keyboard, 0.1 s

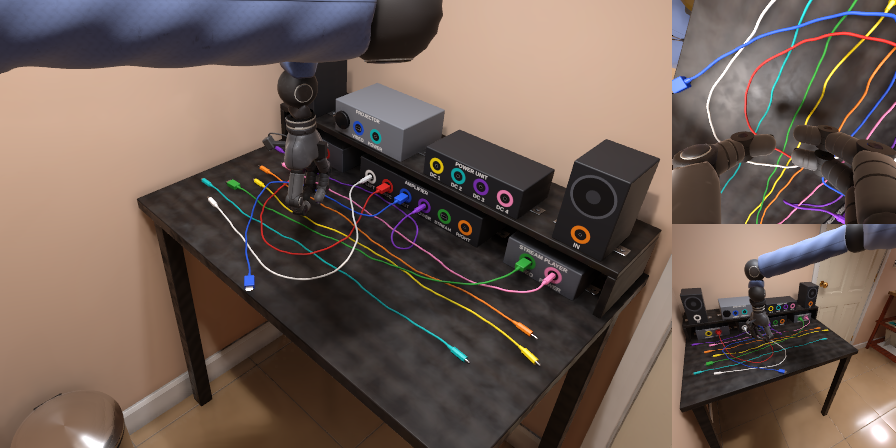R -51 691 995, 6 100 -4, 35 2 94, 18, tips 0 -21 159, 15 20 160, -15 20 160. Base. Camera 775, 1 60 80, 100 -1 0

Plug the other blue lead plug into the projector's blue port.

> a8 s10 e4
